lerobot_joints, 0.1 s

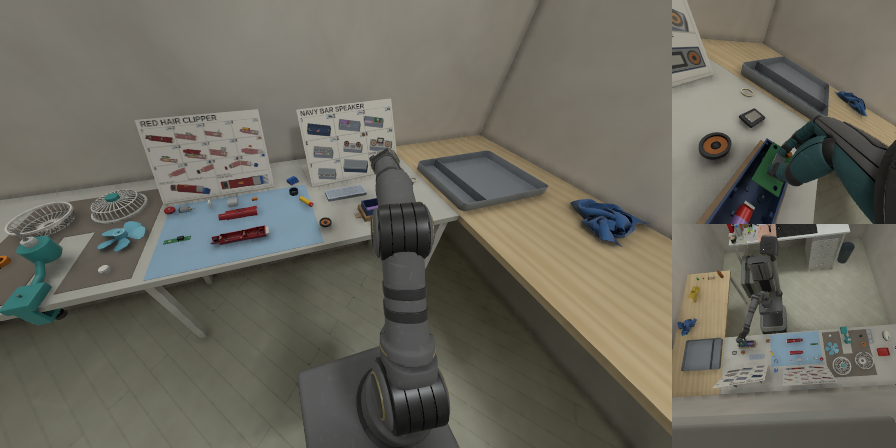R joints 7 33 -16 73 -28 50 91, 582 -250 68, 30 0 -95, 0 -100 0, 4, tips 13 28 105, 13 51 105, 6 38 52. Torso joints 353. Base. Head -16 44. Camera 19 136 549, 69 -20 -70, -27 -96 0
{"j1.pos": 7.1, "j2.pos": 33.3, "j3.pos": -15.7, "j4.pos": 73.4, "j5.pos": -28.2, "j6.pos": 50.4, "j7.pos": 91.4, "grip.pos": 5, "thumb_x.pos": 12.6, "thumb_y.pos": 28.0, "thumb_z.pos": 104.6, "index_x.pos": 13.3, "index_y.pos": 51.3, "index_z.pos": 105.1, "middle_x.pos": 5.8, "middle_y.pos": 38.0, "middle_z.pos": 52.4, "t1.pos": 353.2, "forward.pos": 0.0, "left.pos": 0.0, "turn_left.pos": 0.0, "pan.pos": -15.9, "tilt.pos": 44.1}

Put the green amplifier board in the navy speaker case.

{"j1.pos": 6.9, "j2.pos": 33.8, "j3.pos": -15.8, "j4.pos": 73.9, "j5.pos": -28.1, "j6.pos": 49.9, "j7.pos": 92.4, "grip.pos": 0, "thumb_x.pos": 13.7, "thumb_y.pos": 41.7, "thumb_z.pos": 99.7, "index_x.pos": 15.4, "index_y.pos": 38.3, "index_z.pos": 100.3, "middle_x.pos": 5.8, "middle_y.pos": 38.0, "middle_z.pos": 52.3, "t1.pos": 353.2, "forward.pos": 0.1, "left.pos": 0.0, "turn_left.pos": 0.0, "pan.pos": -15.9, "tilt.pos": 44.1}
